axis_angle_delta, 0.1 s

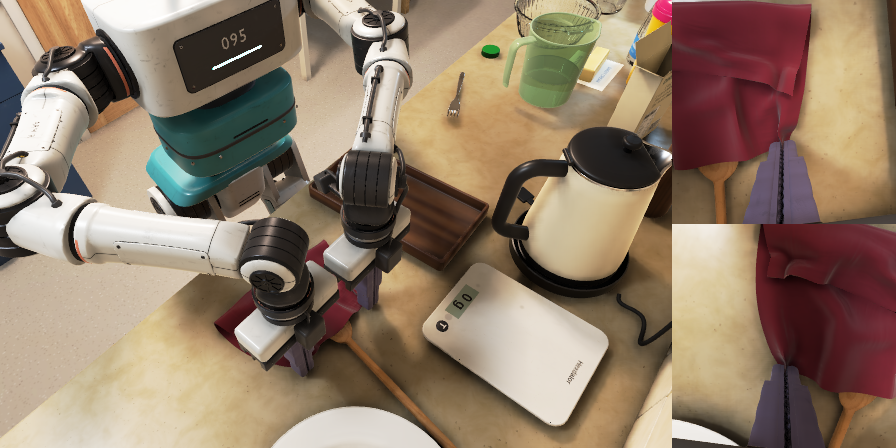R 564 -218 16, 1 0 -100, -13 99 0, 2. L 550 -76 17, 0 0 -100, -13 99 0, 2. Base. Camera 836 -350 672, -51 39 -77, 66 75 -5

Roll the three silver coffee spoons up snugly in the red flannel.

right position: -1.2 -0.2 2.8; rotation: 0.23 -0.97 -0.01 2.0; gripper: 0.0
left position: -1.3 -0.1 2.7; rotation: 0.24 -0.97 -0.02 2.3; gripper: 0.0
base: 0.0 0.0 0.0
